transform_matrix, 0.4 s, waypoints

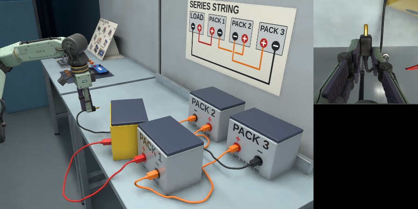R 558 150 122, 7 1 -100, 8 -100 -1, 17. Base. Camera 440 -851 577, 35 84 -42, 92 -38 0
matrix: 0.994 0.084 0.075 0.558 0.084 -0.996 0.013 0.150 0.075 -0.007 -0.997 0.122; gripper: 0.017
base: 0.000 0.000 0.000

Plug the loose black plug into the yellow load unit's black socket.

matrix: 0.983 -0.170 0.071 0.547 -0.170 -0.985 -0.015 0.100 0.073 0.002 -0.997 0.104; gripper: 0.009
